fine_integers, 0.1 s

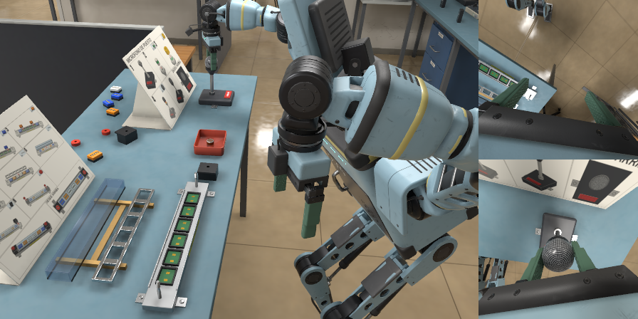R 325 -743 1017, 1 -1 -100, 2 -100 1, 51. L 440 345 1174, 0 0 -100, 0 100 0, 110. Base. Camera 679 820 1604, -25 -80 -55, -96 28 1
32477,-74257,101748,31281,310,82,5118,43984,34501,117432,-17,31408,-6,11000,0,0,0

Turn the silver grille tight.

32603,-74308,101754,30531,-7133,268,4171,43992,34484,117437,-17,31409,-8,11000,5,-1,2
